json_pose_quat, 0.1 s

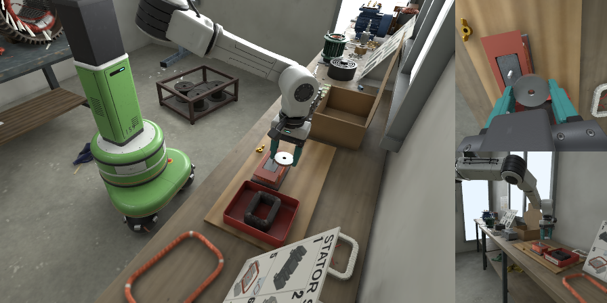R 853 -207 121, 1 -1 -100, 100 -1 1, 55. Base. Camera 968 -796 636, -34 67 -65, 89 47 1
{"arm": {"position": [0.853, -0.207, 0.121], "rotation": [0.006, 0.711, 0.703, 0.000], "gripper": 0.055}, "base": [0.000, 0.000, 0.000]}

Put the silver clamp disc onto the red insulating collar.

{"arm": {"position": [0.819, -0.190, 0.111], "rotation": [0.002, 0.711, 0.703, 0.001], "gripper": 0.046}}
